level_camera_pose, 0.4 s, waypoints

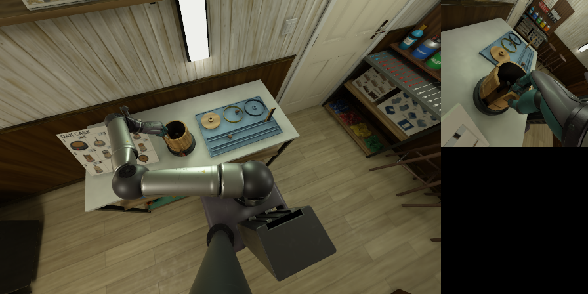R -333 717 430, 5 100 3, 92 -6 39, 7, tips 15 36 125, 24 57 126, 6 58 126, -10 43 57, -22 42 51. Base. Camera 918, 0 90 43, 100 0 0
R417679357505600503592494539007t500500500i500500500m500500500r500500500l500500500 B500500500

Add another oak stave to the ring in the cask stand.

R417680357510599505591489540000t502511497i498492497m500496499
